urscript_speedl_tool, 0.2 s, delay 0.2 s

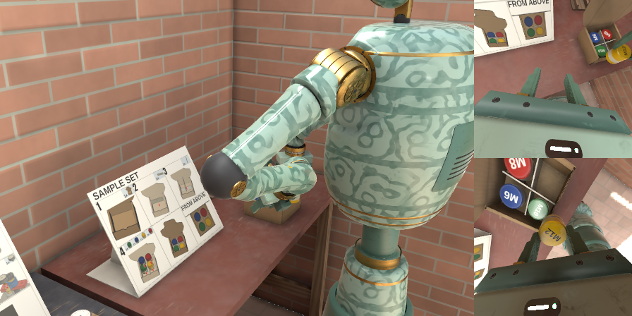R 194 651 1382, 0 100 3, 99 0 16, 53. L 82 602 1147, -35 72 59, 86 0 51, 47. Base. Camera 784, 1 37 93, 100 -1 0

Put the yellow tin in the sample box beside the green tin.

speedl(in_tool([0.144, -0.003, 0.020, 0.02, 0.01, -0.03]), a=5) # right
rq_move(157) # right
speedl(in_tool([0.000, 0.000, 0.000, 0.00, 0.00, 0.00]), a=5) # left
rq_move(146) # left
set_base([0.000, 0.000, 0.00])
